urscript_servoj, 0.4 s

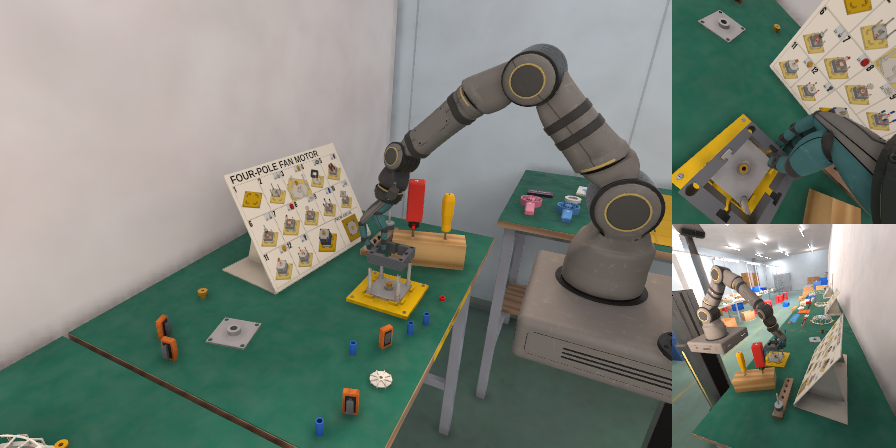R joints -6 34 -15 100 29 35 -27, 506 -13 112, -37 10 -92, 93 4 -37, 8, tips 13 29 104, 19 50 104, 4 51 105. Torso joints 592. Base. Camera 150 857 577, 44 -81 -40, -88 -48 1
servoj([-0.1029, 0.5954, -0.2672, 1.7538, 0.5008, 0.6049, -0.4714])
rq_move(228)
set_thumb([0.013, 0.029, 0.104])
set_index([0.019, 0.050, 0.104])
set_middle([0.004, 0.051, 0.105])
set_torso([0.592])
set_base([0.000, 0.000, 0.0000])

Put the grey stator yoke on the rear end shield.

servoj([-0.0993, 0.6103, -0.2625, 1.7457, 0.5039, 0.5986, -0.4747])
rq_move(255)
set_thumb([0.014, 0.051, 0.095])
set_index([0.017, 0.038, 0.099])
set_middle([0.004, 0.042, 0.101])
